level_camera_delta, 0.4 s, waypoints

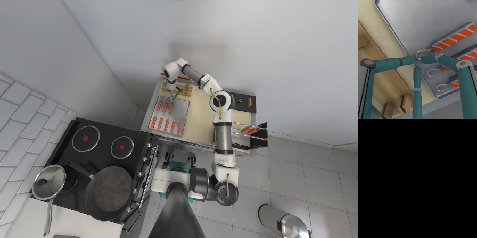R -46 848 517, 0 100 -1, -96 0 -29, 13, tips 0 -12 199, 12 7 199, -12 7 199. Camera 915, 0 93 36, 100 0 0

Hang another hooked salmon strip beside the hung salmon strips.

R500538500502500500501t500500500i501501501m501500500
